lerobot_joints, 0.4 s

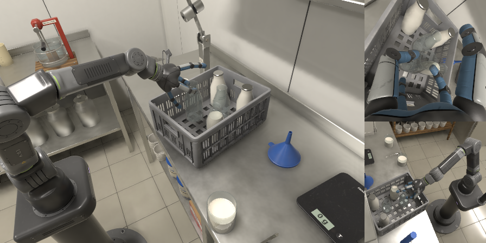R joints -107 -26 -88 103 122 -36 -48, 627 10 227, 76 0 -65, 0 -100 0, 36, tips 0 -28 145, 90 0 145, 0 24 145, -90 0 145. Camera 321 -669 716, 26 70 -66, 90 -43 -10
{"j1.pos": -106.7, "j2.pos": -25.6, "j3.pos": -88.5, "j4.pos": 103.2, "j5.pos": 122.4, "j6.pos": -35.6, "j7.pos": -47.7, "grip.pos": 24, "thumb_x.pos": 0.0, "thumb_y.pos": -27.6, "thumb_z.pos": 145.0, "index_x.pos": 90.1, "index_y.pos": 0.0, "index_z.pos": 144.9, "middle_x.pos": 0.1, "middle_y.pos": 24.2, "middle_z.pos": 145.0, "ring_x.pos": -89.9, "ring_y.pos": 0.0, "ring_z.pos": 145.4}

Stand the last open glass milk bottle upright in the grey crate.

{"j1.pos": -111.8, "j2.pos": -23.8, "j3.pos": -97.2, "j4.pos": 108.0, "j5.pos": 117.3, "j6.pos": -28.3, "j7.pos": -40.8, "grip.pos": 14, "thumb_x.pos": 0.0, "thumb_y.pos": -2.9, "thumb_z.pos": 132.1, "index_x.pos": 90.1, "index_y.pos": 0.0, "index_z.pos": 144.9, "middle_x.pos": 1.4, "middle_y.pos": -9.7, "middle_z.pos": 124.9, "ring_x.pos": -89.8, "ring_y.pos": 0.0, "ring_z.pos": 145.4}
